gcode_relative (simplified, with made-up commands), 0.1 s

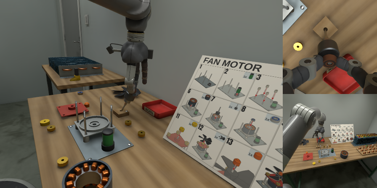R 623 -394 923, 6 10 -99, 81 58 11, 19, tips 0 -23 175, 30 95 177, 0 20 177, -30 95 176. Camera 223 -852 1111, 66 67 -33, 73 -69 5

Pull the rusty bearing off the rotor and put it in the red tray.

G91 G1 X0.4 Y0.5 Z-0.4 A-1.4 B2.1 C1.1 S4.6
